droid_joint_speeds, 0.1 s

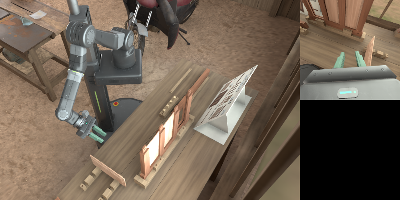R joints 114 59 68 59 71 44, -38 -572 948, 75 -30 -59, -24 -95 19, 34. Torso joints 534. Base. Camera 193 -1267 2072, 1 63 -77, 100 -4 -1

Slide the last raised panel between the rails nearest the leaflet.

[0.35, 0.42, -0.34, 0.36, 0.31, 0.11, 0.69, 0.000, 0.000, 0.000, 0.00]
